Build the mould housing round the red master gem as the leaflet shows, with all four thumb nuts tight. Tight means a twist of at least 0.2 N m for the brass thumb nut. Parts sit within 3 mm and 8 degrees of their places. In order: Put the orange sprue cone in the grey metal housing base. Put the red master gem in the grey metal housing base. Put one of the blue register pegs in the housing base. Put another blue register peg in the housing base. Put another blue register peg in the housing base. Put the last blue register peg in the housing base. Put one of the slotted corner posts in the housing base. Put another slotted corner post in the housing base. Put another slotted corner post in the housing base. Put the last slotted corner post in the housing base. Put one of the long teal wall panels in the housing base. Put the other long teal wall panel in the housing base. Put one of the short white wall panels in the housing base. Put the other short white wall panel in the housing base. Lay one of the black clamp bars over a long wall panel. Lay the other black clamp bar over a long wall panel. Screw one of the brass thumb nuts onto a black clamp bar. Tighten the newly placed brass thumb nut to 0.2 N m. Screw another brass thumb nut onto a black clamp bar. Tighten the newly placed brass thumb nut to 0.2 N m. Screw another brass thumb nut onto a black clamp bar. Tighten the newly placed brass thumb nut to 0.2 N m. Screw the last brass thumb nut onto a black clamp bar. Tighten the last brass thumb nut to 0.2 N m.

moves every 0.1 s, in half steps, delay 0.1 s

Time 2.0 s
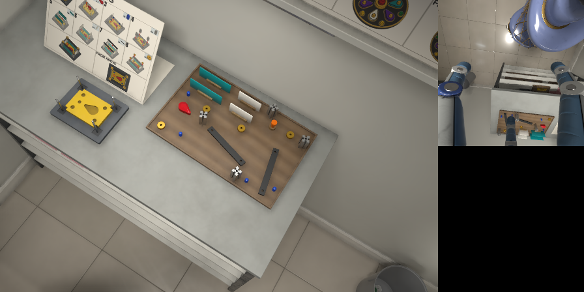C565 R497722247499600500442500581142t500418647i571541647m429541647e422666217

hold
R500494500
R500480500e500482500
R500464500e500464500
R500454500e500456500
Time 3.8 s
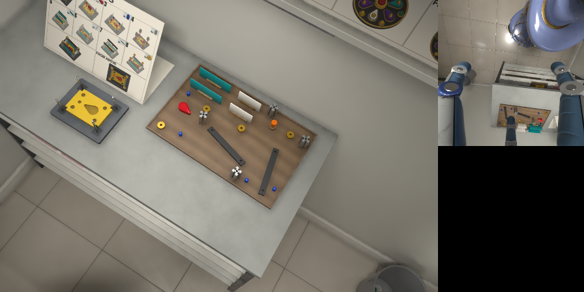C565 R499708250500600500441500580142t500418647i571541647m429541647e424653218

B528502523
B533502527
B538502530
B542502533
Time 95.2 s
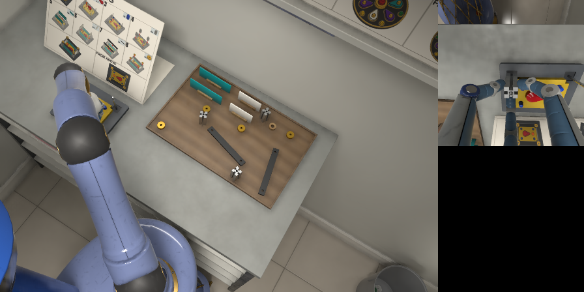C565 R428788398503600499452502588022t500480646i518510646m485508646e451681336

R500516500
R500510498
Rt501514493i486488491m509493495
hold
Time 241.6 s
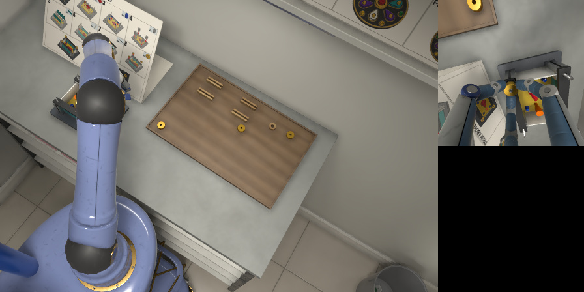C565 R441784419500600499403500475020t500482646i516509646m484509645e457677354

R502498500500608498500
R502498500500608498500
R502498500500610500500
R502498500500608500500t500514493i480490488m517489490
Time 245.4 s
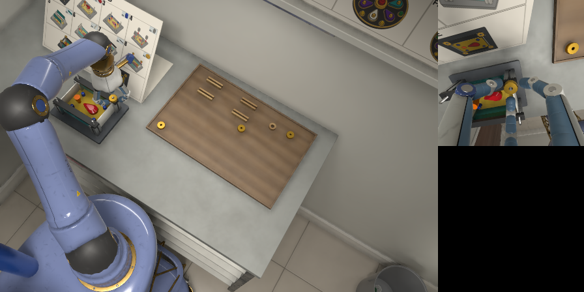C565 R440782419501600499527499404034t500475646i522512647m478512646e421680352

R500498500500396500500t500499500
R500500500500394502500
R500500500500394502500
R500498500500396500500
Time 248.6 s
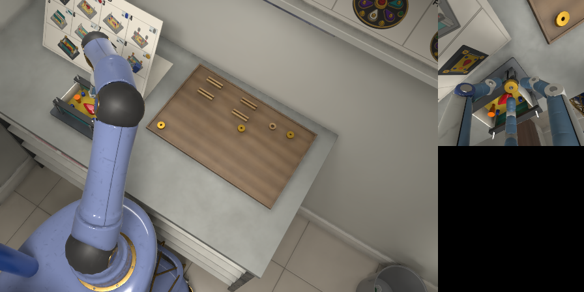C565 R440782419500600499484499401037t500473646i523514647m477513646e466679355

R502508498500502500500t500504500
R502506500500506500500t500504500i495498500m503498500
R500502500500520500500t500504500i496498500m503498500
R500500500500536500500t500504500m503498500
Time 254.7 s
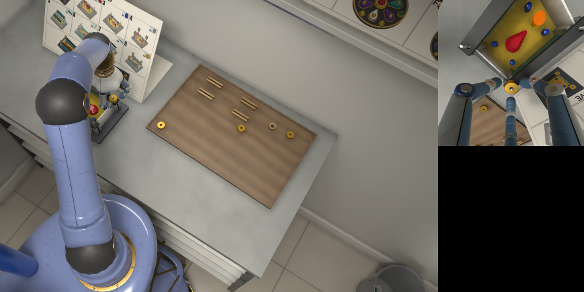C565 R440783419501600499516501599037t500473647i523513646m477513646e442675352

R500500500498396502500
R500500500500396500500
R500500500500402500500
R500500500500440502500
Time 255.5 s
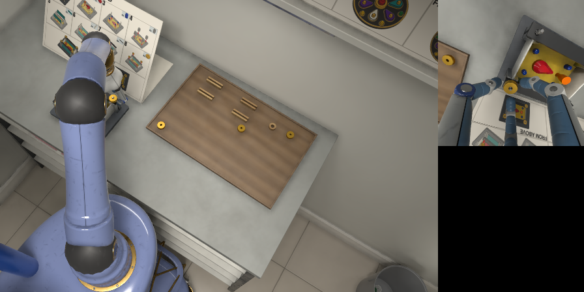C565 R440783419500600499421501561037t500473647i523513646m477513646e449675353

R502504498t500508500i494496500m507496500
R502508498t500507500i495497500m506497500
R502506500500502500500t500508497i489494496m511494496
Rt500502500i499500500m501499500
Rt500503499i497498499m504498499
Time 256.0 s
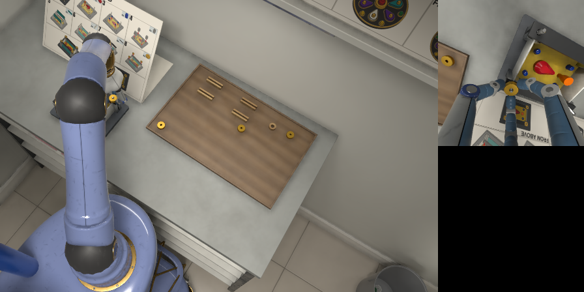C565 R441784419500600499421501561023t500481646i518510646m483510646e449676353

Rt500515493i482490490m518490490
Rt500526485i469482477m531482477
R500500500500508500500t500529481i464480470m535479470
R500498500500538500500i465480471
R500498500500570500500t500528482m534480471
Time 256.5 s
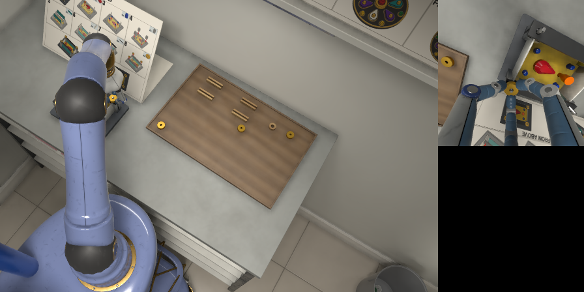C565 R441784419500600499422501562019t500483645i516509645m485509645e449676354

R500498500500582498500
R502498500500580498500m533479472
R502498500500574500500
R502498500500566500500i463483471
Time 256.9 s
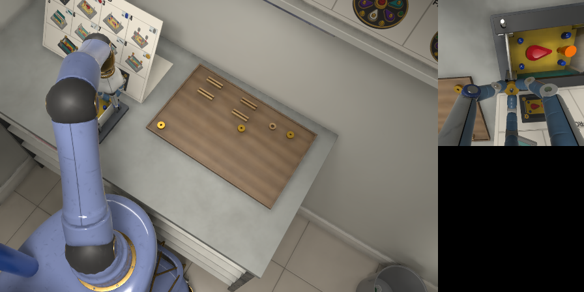C565 R441784419501600499462502593019t500483645i517507645m486510645e445676353

R502498500500560498500m531477472
R502498500500556498500
R502498500502552500500i462485471m530477473
R502498500502548500500
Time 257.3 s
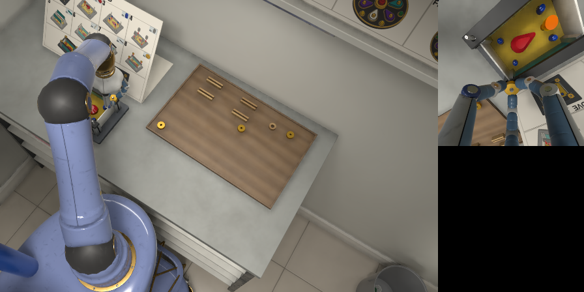C565 R441784419500600498511502599019t500483645i518506645m487511645e441676353

R502498500500542500500
R502498500500536498500
R502498500500522498500i461486471m529476473
R502498500500508500500
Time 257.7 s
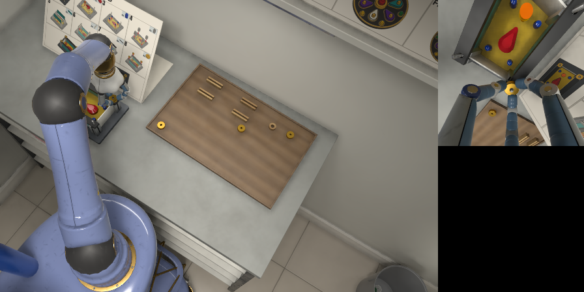C565 R441784419500600499548501588019t500483645i518506645m487511645e439676353

hold
hold
R502498500500514500500t501528482i461487471m529475473
R502498500500530500500
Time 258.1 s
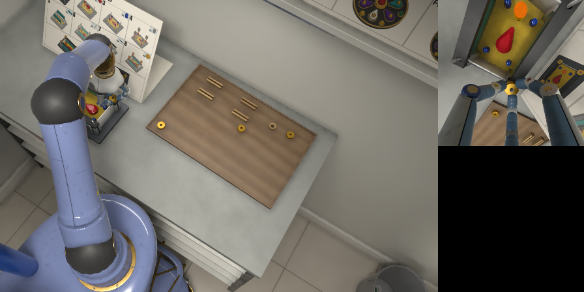C565 R441784419500600499551501586019t500483645i518507645m487511645e439676353

R502498500500534498500
R504498499500532498500
R504498499500530500500
R504498499500528500500t501528483i460487471m529474473
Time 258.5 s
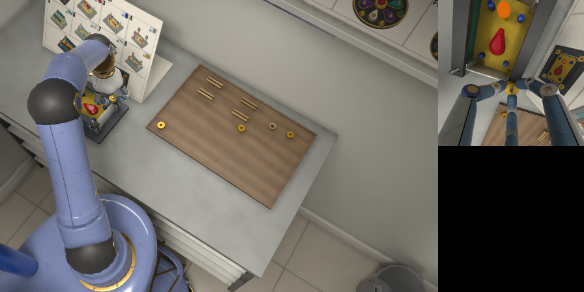C565 R441784419500600499569501572019t500483645i518507645m487510645e437676352

R504498499500526500500
R504498499500524498500
R502498498500524498500t501528482i460488470m528474473
R502500498500522500500
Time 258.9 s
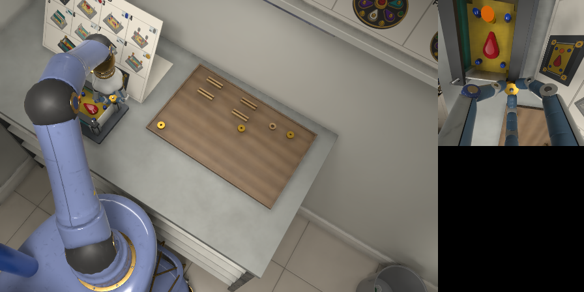C565 R441784419500600499582500558019t500483645i518507645m487510645e435676352

R504500499500514500500
hold
Rt501528482i459489470m527473473
Rt501528482
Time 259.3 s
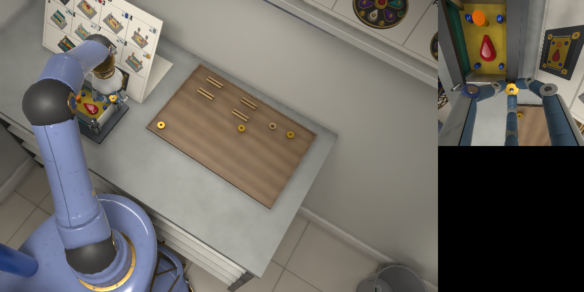C565 R441784419500600499587500549019t500483645i518507645m487510645e435676352

Rt501522488i467488478m525480480
Rt500508496i488497495m508492495
Rt500499500i500500501m499500500
Rt500499500i500501500
R502500500t500499500i500502500m498501500
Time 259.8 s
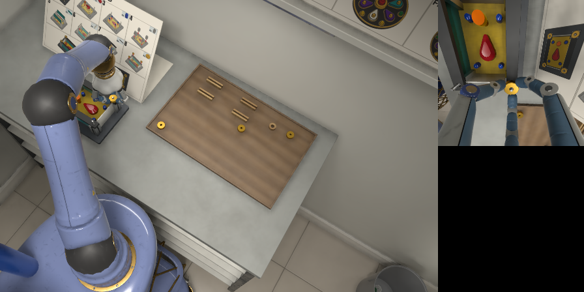C565 R441784419500600499587500549023t500480646i520506646m486511645e435676352

Rt500499499i500502499m498501500
R500498500t500496499i502504499m494503500
R502482500t500494500i503506500m493502501
R504464499500496500500t500494501i503506501
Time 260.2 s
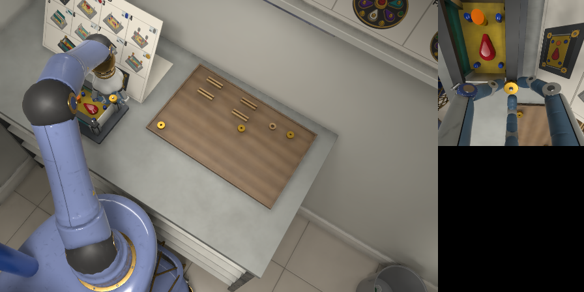C565 R441783419500600499587500548029t500477645i522509645m483513645e435676352

R515460496500488500500t500497501i501503501m496500501
R531464496498480500500
R547480495498474500500
R560498493500466500500
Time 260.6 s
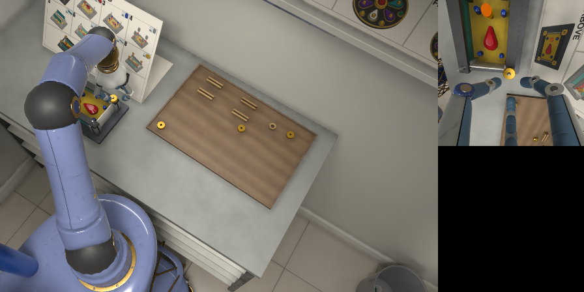C565 R446776418500600499581500558037t500473646i524513646m478513646e437673349

R576508491500454500500m499501500e534498503
R593512489500440500500
R599516488500430500500
R601514487498424498500
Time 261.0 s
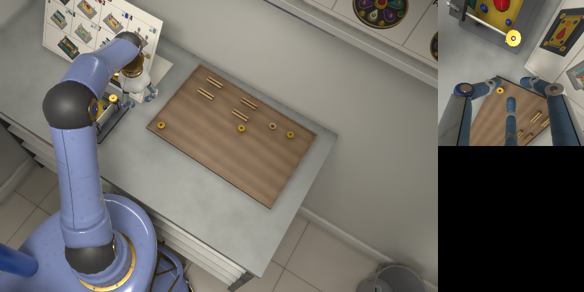C565 R464778416500600499553501585038t500473646i524513646m477514646e446672349

R599514488498422498500
R597514488500420500500
R595514488500418500500
R593512487500418500500
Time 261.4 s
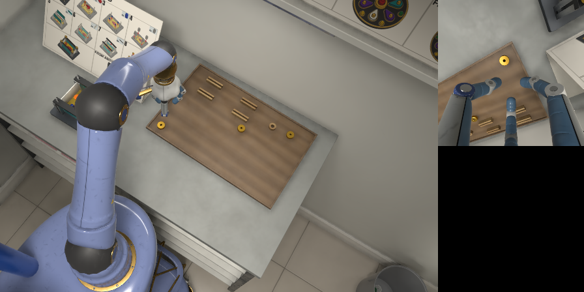C565 R485781413501600499495501600038t500473646i524513646m477514646e459673350

R593512489500420500500
R593512489500420500500
R595514488500420498500
R599514488502420498500
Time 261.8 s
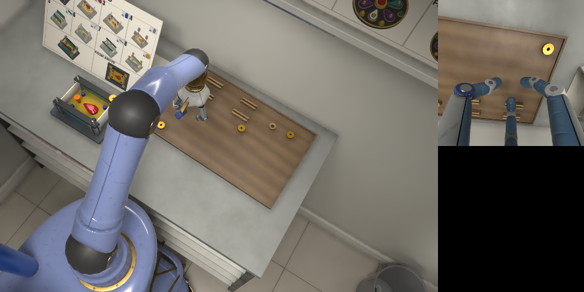C565 R506784410500600499438501578038t500473646i524513646m477514646e474677349

R599514488502424500500
R601514487500428500500
R599514486500436498500
R591514487500446498500
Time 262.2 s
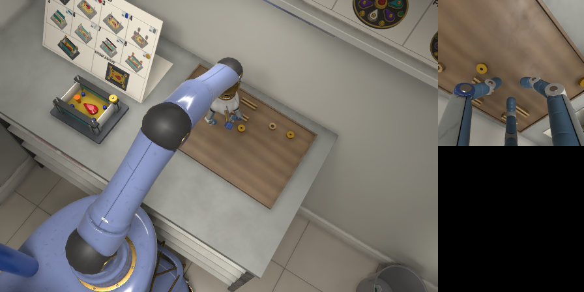C565 R528787407500600499405500532038t500473646i524513646m477514646e489684346

R572512490500460500500
R552514493500474500500
R531520496502484498500
R516524498502490498500
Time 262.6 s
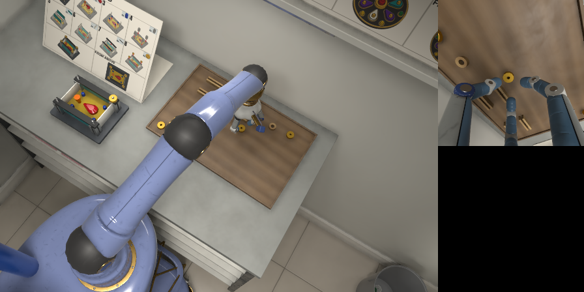C565 R542790404500600499400500507038t500473646i524513646m477514646e500692345

R506516499
hold
hold
hold
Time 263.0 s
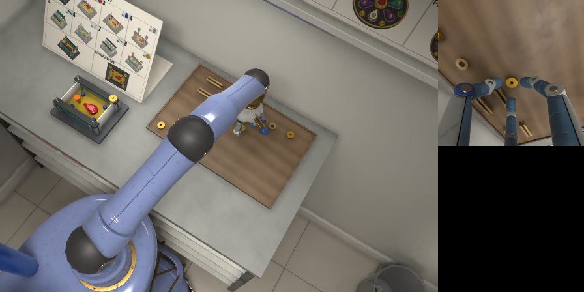C565 R544793404500600500400500502038t500473646i524513646m477514646e502694345

R498514502t500502500i498499500m502499500
R495530503t500503499i496498499m504497499
R498534502t500510497i487493495m513492495
R500528500t500501500i497499500m502499500
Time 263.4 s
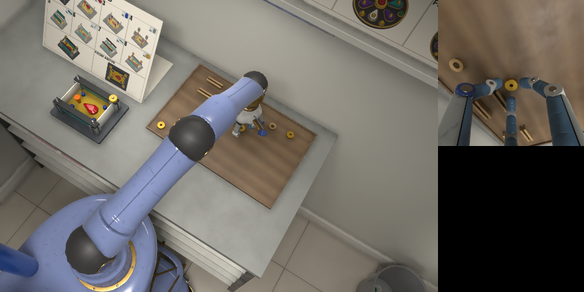C565 R543797405500600500400500502032t500475646i521512646m479512646e502695346

R500516500t500507498i491495497m508495497
Rt500496502i507504503m493504503
Ri507504503m492504504
Ri508506503m491506504
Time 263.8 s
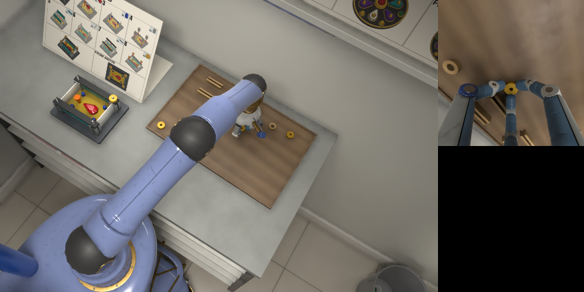C565 R543800405500600500400500502025t500479645i518510645m483510645e503697347

Ri503502501m496503502
Rm499501500
Ri499499500m501499499
R498498500
hold
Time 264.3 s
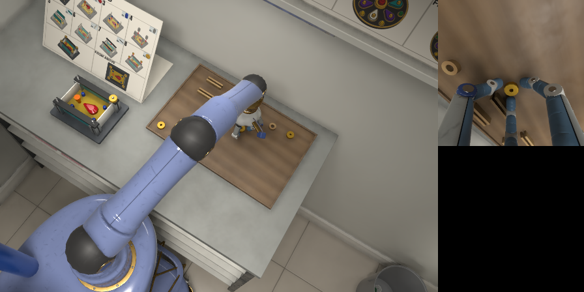C565 R543800405500600500400500502034t500476647i522513647m478513647e503697347

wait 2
Rt500505500i495497500m504498500
hold
Rt500505500i495497500m504498500
Rt500501500i498499499m501500500
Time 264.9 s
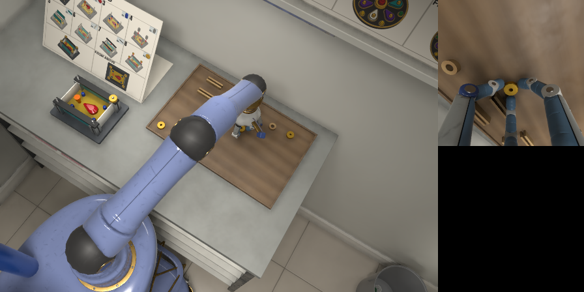C565 R543800405500600500400500502029t500478647i520511647m480512647e503697347

Rt500505498i492496496m507496497
R500496500t500509496i488493494m511493495
R500482500t500508497i491494496m509495496
R500466500t500508496i490494495m510495495
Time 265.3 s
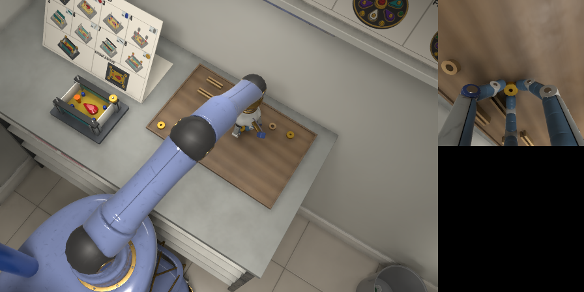C565 R543800405500600500400500502022t500481646i516509646m483510646e502697347

R494456499500496500500t500510496i488493494m512494494
R484454502500492500500t500509496m511494494
R467462503498490500500e476472498
R452472507500488500500e471472502
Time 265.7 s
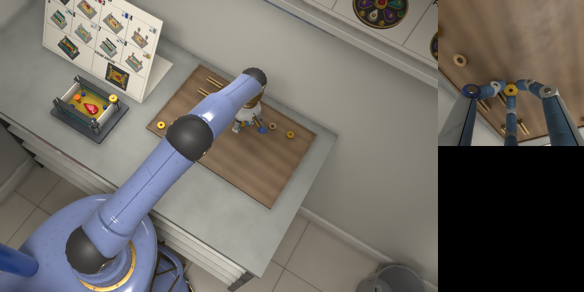C565 R542791405500600500400500499021t500482646i516509646m483510646e500692345

R434482510500484502500e470470500
R417488512500478502500
R407490513500474500500
R401488514500470500500
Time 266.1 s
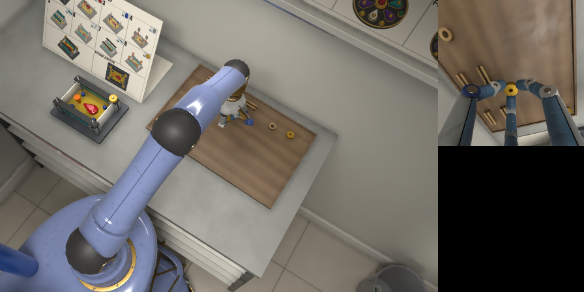C565 R530787407500600500401500489021t500482646i516509646m483510645e493685345

R397486515498466500500t500510495i487492493m512493494
R397488515498464502500t500509496i488492494m511493495
R397488515500462502500
R397488513500462502500t500510496i487492493m512492494
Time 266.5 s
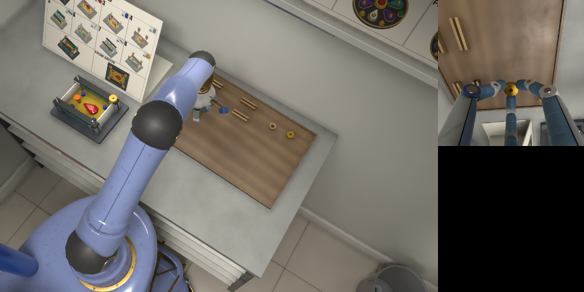C565 R508785410501600500406501465021t500482646i516509646m484510645e484679345

R397488513500460500500
R399488515500460500500t500509496i488493494m511493495
R398488517500460502500m511494495
R398488519500458502500i489493494
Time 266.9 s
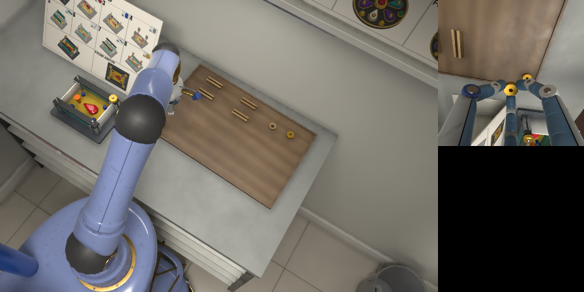C565 R482782414501600500423501436021t500482646i516509646m483509646e477676346

R398488521500458500500m510494495
R399488524500460500500t500508496
R399488526500462502500
R399488528500462502500
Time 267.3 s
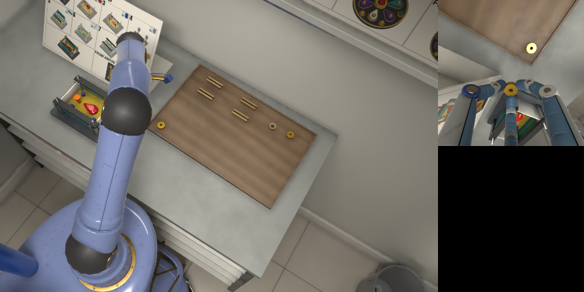C565 R463780419501600500444501417021t500482646i516509646m483510646e470676350

R400488532500462500500
R404488534500464500500t500510496i488492494m512493494
R404488534500468502500
R404488534502470502500t500511495i487492493m513493493
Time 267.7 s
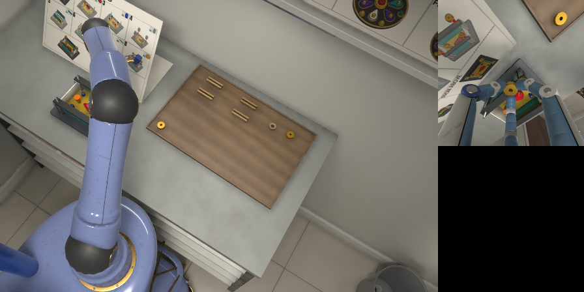C565 R438777427501600499474499404021t500481646i515509646m483509646e462681357

R408488533502474500500t500510496i488492494m512493494
R419490530502478500500
R434496525502484500500i489493494m511494495
R453504517500490500500t500509496
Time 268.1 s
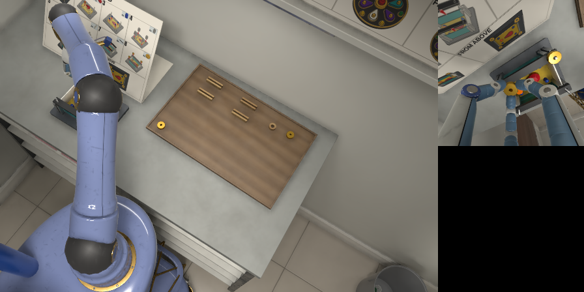C565 R418774435500600500494500400021t500481646i516508646m483509646e452689365

R472516510500494500500m510494495
R485524506502496500500
R494516501i490494494
R498504500i490494495m509494495
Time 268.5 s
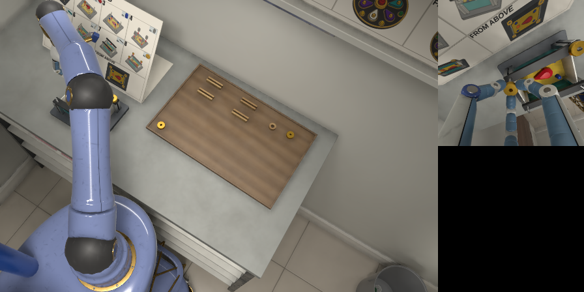C565 R411777438501600499499499400021t500481646i516508646m483510646e447694368

hold
Ri489493495m510494495
hold
hold
